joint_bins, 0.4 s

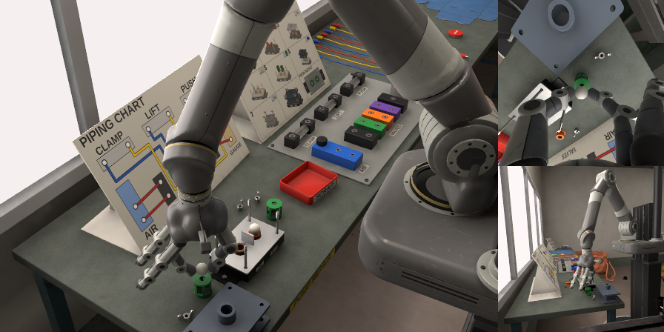R joints -23 34 2 124 -11 27 -18, 454 178 861, -1 -1 -100, 77 64 -1, 21, tips 0 -23 176, 30 118 163, 0 22 178, -30 118 163. Torso joints 801. Camera 7 796 1671, 39 -70 -60, -88 -48 0

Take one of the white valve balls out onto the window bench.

130 129 130 127 128 128 126 11 128 128 128 128 128 128 128 128 128 128 128 128 128
